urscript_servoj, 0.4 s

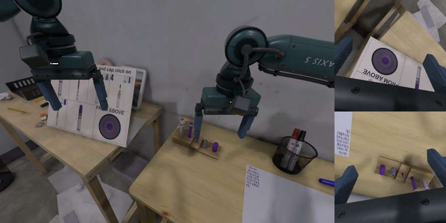R joints 110 41 -89 112 -71 97 -108, 392 -142 190, 0 0 -100, 1 100 0, 106. L joints 133 45 -109 100 121 -97 52, 423 209 261, 1 0 -100, 1 100 0, 108. Torso joints 243. Base. Camera 118 -1 440, 83 -1 -55, -2 -100 0
servoj([1.9217, 0.7185, -1.5573, 1.9470, -1.2323, 1.6957, -1.8832]) # right
rq_move(10) # right
servoj([2.3156, 0.7789, -1.9030, 1.7462, 2.1076, -1.6906, 0.8998]) # left
rq_move(6) # left
set_torso([0.243])
set_base([0.000, 0.000, 0.0000])

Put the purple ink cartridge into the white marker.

servoj([1.9336, 0.6993, -1.5604, 1.9079, -1.2249, 1.7032, -1.7955]) # right
rq_move(144) # right
servoj([2.2790, 0.7868, -1.8574, 1.7719, 2.0546, -1.6127, 0.7676]) # left
rq_move(140) # left
set_base([0.000, 0.000, 0.0003])
